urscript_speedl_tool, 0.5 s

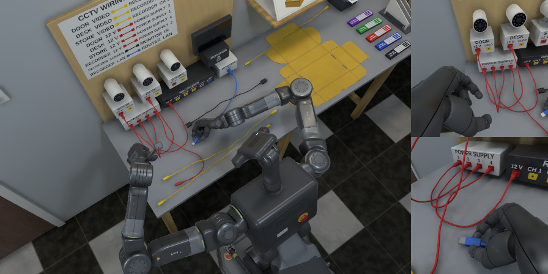R -82 1433 715, -43 76 -48, -75 0 66, 2, tips 17 35 124, 20 59 125, 6 44 69, -9 40 61, -21 39 55. L -242 1191 538, 31 88 35, 75 0 -67, 17, tips 15 -25 124, 15 -70 125, 6 -43 74, -10 -40 66, -21 -39 59. Base. Camera 2246, -3 89 45, 100 3 0

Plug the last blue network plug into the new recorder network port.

speedl(in_tool([0.031, 0.001, -0.060, -0.07, 0.00, 0.09]), a=5) # right
rq_move(255) # right
set_thumb([0.001, -0.017, 0.009]) # right
set_index([-0.003, 0.017, 0.010]) # right
set_middle([0.000, 0.000, -0.009]) # right
set_ring([-0.001, 0.001, -0.005]) # right
set_little([-0.001, 0.002, -0.004]) # right
speedl(in_tool([0.000, 0.000, 0.000, 0.00, 0.00, 0.00]), a=5) # left
rq_move(211) # left
set_thumb([0.000, 0.000, 0.000]) # left
set_index([0.000, 0.000, 0.000]) # left
set_middle([0.000, 0.000, 0.000]) # left
set_ring([0.000, 0.000, 0.000]) # left
set_little([0.000, 0.000, 0.000]) # left
set_base([0.000, 0.000, 0.000])
